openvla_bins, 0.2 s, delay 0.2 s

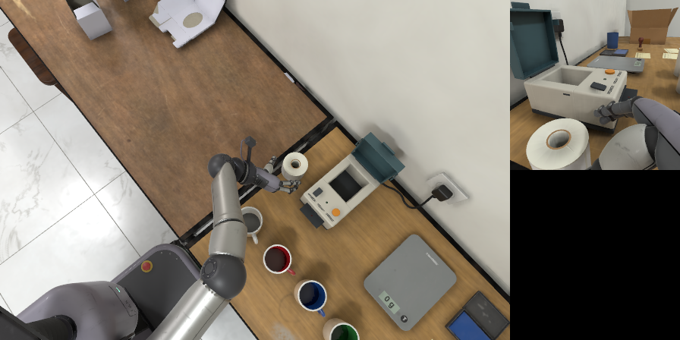R 86 4 983, 58 -30 75, 64 74 -20, 81, tips 13 -10 103, 20 89 104, 5 90 105, -9 34 59. Camera 1018, 1 -27 -96

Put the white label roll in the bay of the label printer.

136 127 142 126 126 127 253 128 130 129 128 126 129 128 127 128 128 128 128
